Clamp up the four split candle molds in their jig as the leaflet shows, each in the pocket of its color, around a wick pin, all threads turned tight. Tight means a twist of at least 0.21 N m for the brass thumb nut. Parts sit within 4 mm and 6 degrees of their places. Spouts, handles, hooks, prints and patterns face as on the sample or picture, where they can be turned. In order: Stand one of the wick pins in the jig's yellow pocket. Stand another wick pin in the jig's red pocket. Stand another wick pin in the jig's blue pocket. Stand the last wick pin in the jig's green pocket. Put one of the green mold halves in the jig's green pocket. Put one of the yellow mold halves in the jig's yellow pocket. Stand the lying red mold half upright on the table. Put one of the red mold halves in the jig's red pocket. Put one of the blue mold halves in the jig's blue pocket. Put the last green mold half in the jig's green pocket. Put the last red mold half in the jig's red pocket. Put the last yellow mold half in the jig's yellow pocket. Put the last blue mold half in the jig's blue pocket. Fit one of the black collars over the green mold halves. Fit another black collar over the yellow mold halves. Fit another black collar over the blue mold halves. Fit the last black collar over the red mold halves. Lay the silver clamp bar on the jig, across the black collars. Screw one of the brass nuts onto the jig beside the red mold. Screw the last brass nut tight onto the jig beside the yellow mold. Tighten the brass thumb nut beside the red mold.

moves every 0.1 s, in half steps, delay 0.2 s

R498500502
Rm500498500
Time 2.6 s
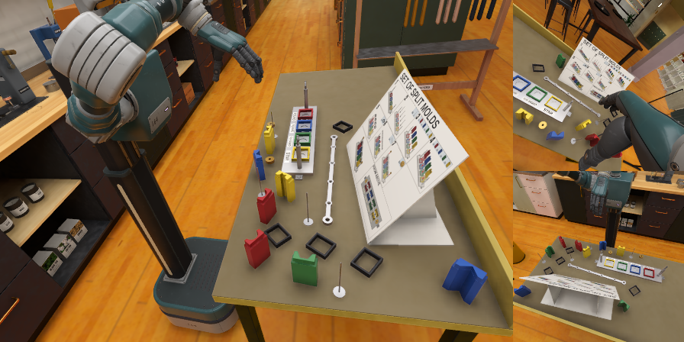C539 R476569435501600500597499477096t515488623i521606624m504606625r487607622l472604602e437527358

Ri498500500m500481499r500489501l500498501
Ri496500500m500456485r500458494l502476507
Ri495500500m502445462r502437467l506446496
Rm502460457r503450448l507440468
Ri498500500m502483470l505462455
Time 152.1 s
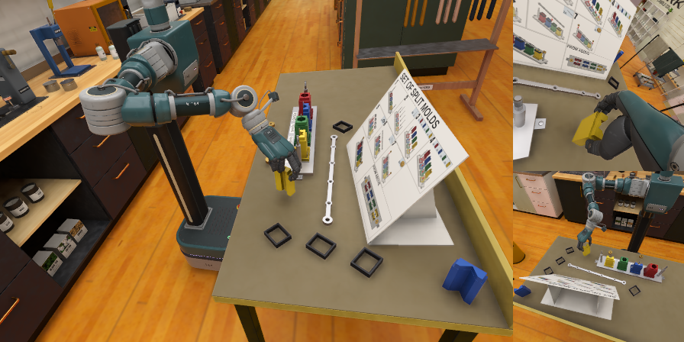C539 R500630409501600500573499432048t515515624i524578625m507579625r490541557l479540552e401566405

R495488518498480500500m499489497r500501499
R494480533500462500500
R492474547502442500500r500501499
R490470557500430500500
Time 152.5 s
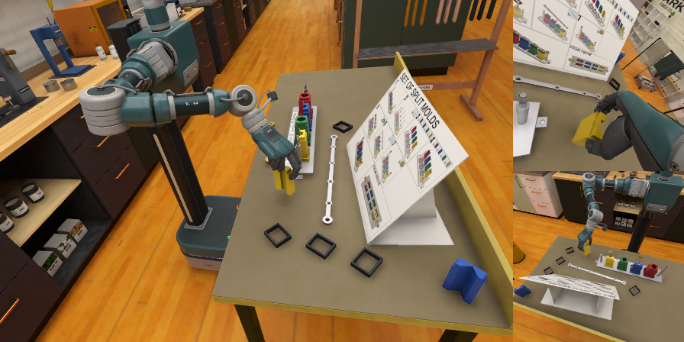C539 R500629411501600499579498438048t514515624i524578625m507579625r490542556l478542551e398567405

R491468561500424500500t502524495m500488497
R493468563500420500500
R495470561502420500500
R497472560502420500500
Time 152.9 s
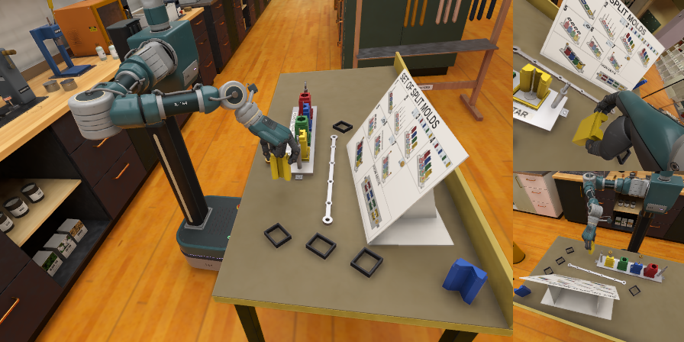C539 R498624422501600499598499482048t514515624i524578625m507578625r490543556l478542551e393568405

R499476562502420500500e518486501
R505480564500420500500e534478499
R513484563500422500500e556474502
R521492563500420500500
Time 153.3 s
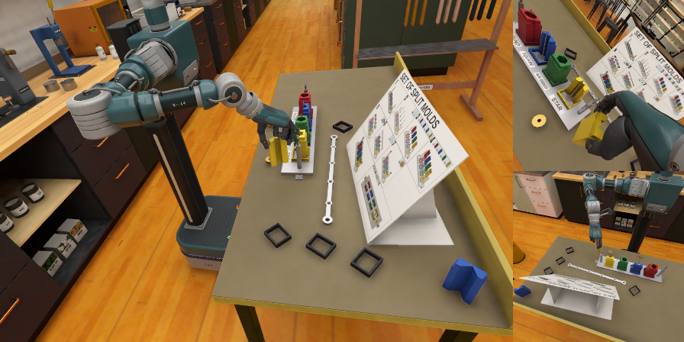C539 R498619434501600500593500536048t514515624i524578625m507578625r490543556l478542551e396566405

R527500562502420500500
R537508559502420500500
R546518557500422500500
R548530546500432500500
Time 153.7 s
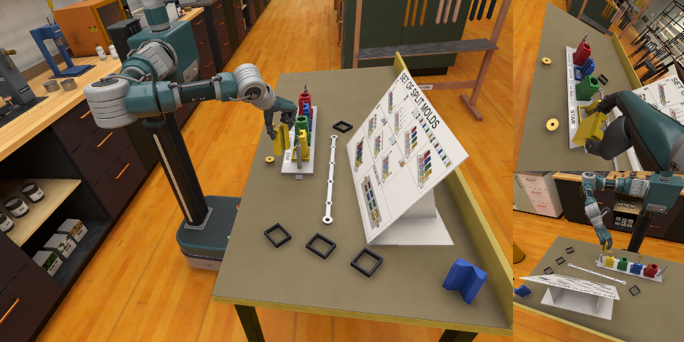C539 R502618446500600500561500579048t514515624i524578625m507578625r490543556l478542551e413562407

R541544535500448500500e592510529
R528544520500468498500
R513538509500484498500
R502528502
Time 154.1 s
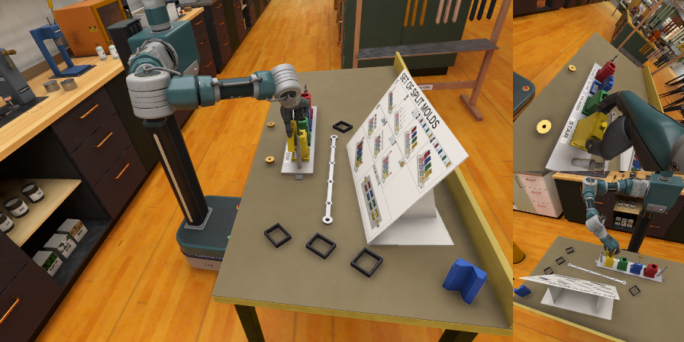C539 R512627455499600500520500598048t514515624i524578625m507578625r490543556l478542551e432564413

R500524500t503524495
R500518502
hold
hold
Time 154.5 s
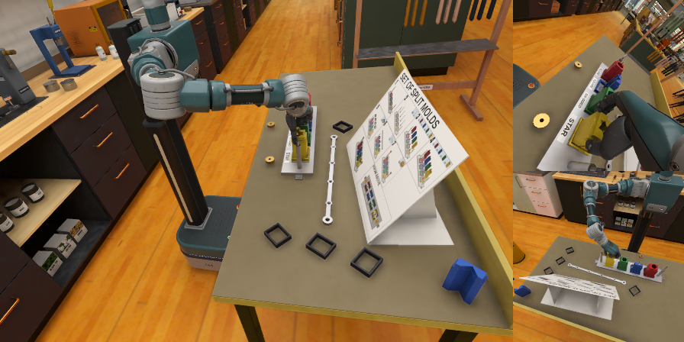C539 R513632454500600500518500598048t515515624i524578625m507578625r490543556l478542551e434566413

hold
hold
R498500502t501512498i500494499m499494499
R498502502t500499500i500499500m500499500
Ri500501500m500501500
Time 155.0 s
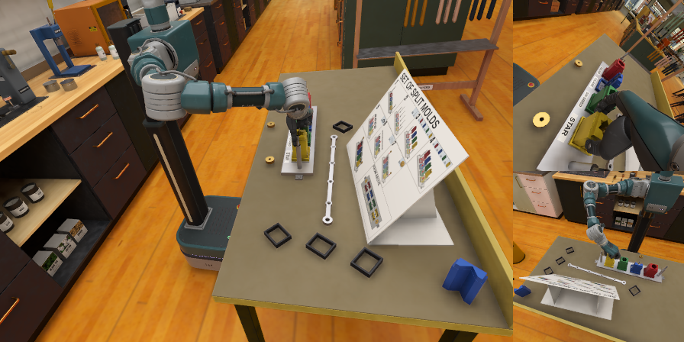C539 R513633455500600500518500598048t515515624i524578625m507578625r490543556l478542551e434566413

Rt500499500i500502500m500502500
Rt500499500i500503500m500502500
Rt500498500i500503500m500503500
Rt500495500i500505500m500505500r500499504l500499503
